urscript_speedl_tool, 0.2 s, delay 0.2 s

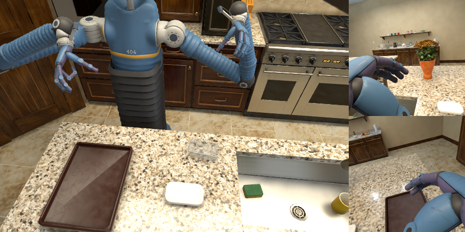R -366 587 766, 66 62 -42, -59 8 -80, 116, tips 15 -27 139, 24 111 142, 6 111 142, -9 31 71. L 235 568 939, -49 68 -55, -44 36 82, 116, tips 15 27 139, 23 -111 142, 6 -111 142, -11 -112 137. Camera 1024, 0 72 69, 100 0 0

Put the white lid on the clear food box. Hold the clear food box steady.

speedl(in_tool([0.000, 0.000, 0.000, 0.00, 0.00, 0.00]), a=5) # right
rq_move(0) # right
set_thumb([0.000, 0.000, 0.000]) # right
set_index([0.000, 0.000, 0.000]) # right
set_middle([0.000, 0.000, 0.000]) # right
set_ring([0.000, 0.000, 0.000]) # right
speedl(in_tool([-0.006, -0.048, 0.107, -0.56, 0.04, 0.33]), a=5) # left
rq_move(0) # left
set_thumb([0.000, 0.000, 0.000]) # left
set_index([0.000, 0.000, 0.000]) # left
set_middle([0.000, 0.000, 0.000]) # left
set_ring([0.000, 0.000, 0.000]) # left
